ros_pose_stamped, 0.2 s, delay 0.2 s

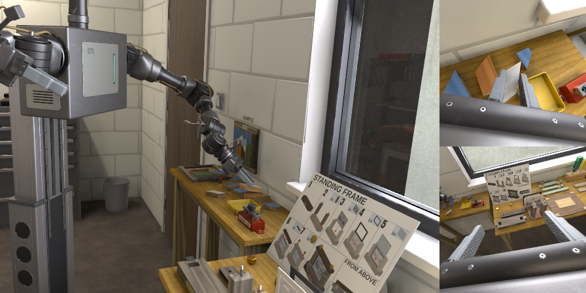R 349 -509 481, 75 44 -50, 54 -84 7, 110. L 593 304 89, 73 2 -68, 3 -100 1, 23. Base. Camera 871 -1220 558, -25 94 -21, 96 27 5
right_pose: {position: {x: 0.3485, y: -0.5090, z: 0.4815}, orientation: {x: -0.825, y: -0.261, z: -0.488, w: 0.115}}
right_gripper: {position: 0.1100}
left_pose: {position: {x: 0.5929, y: 0.3038, z: 0.0893}, orientation: {x: -0.916, y: -0.015, z: -0.401, w: 0.003}}
left_gripper: {position: 0.0233}
base: {forward: 0.0000, left: 0.0000, turn_left: 0.000}

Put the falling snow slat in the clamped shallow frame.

right_pose: {position: {x: 0.3487, y: -0.5094, z: 0.4812}, orientation: {x: -0.825, y: -0.261, z: -0.488, w: 0.115}}
left_pose: {position: {x: 0.5323, y: 0.3761, z: 0.0885}, orientation: {x: -0.902, y: -0.163, z: -0.394, w: 0.071}}
left_gripper: {position: 0.0135}
base: {forward: 0.0002, left: 0.0000, turn_left: 0.000}
